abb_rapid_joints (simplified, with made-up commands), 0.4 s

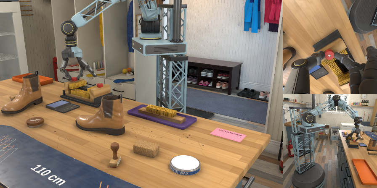R joints -72 57 -58 102 58 57 167, 622 360 118, -1 0 -100, -100 -5 1, 25, tips 0 -27 175, 30 114 165, 0 22 178, -30 115 165. Torso joints 635. Base. Camera 648 2029 530, -23 -92 -31, -97 25 -1
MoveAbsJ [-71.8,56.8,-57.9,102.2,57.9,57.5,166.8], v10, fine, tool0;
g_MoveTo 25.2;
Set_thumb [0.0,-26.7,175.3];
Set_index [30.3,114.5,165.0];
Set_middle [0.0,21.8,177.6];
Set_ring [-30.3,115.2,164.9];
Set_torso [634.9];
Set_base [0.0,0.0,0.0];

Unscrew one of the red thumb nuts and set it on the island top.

MoveAbsJ [-68.1,52.4,-51.2,101.9,50.9,53.2,131.4], v80, fine, tool0;
g_MoveTo 10.7;
Set_thumb [0.0,-12.7,170.7];
Set_index [30.3,101.4,173.5];
Set_middle [0.0,1.3,169.4];
Set_ring [-30.3,105.4,171.1];
Set_torso [633.6];
